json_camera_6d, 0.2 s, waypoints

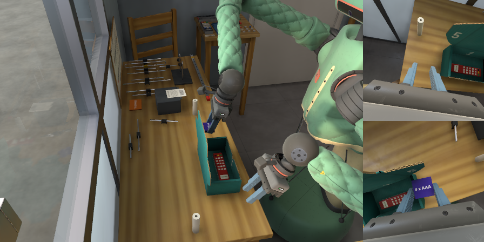R 112 18 1090, -29 73 62, 1 -64 77, 47. L 203 217 835, -52 69 51, -8 -63 77, 32. Camera 1601, -2 -77 -64
{"right": {"position": [0.112, 0.018, 1.090], "rotation": [-0.958, -0.226, -0.176, 0.011, -0.643, 0.766], "gripper": 0.047}, "left": {"position": [0.203, 0.217, 0.835], "rotation": [-0.852, -0.356, -0.383, -0.080, -0.635, 0.769], "gripper": 0.032}}

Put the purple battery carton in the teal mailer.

{"right": {"position": [0.114, 0.056, 1.044], "rotation": [-0.955, -0.201, -0.216, -0.041, -0.634, 0.772], "gripper": 0.044}, "left": {"position": [0.203, 0.216, 0.836], "rotation": [-0.852, -0.358, -0.382, -0.079, -0.633, 0.770], "gripper": 0.032}}
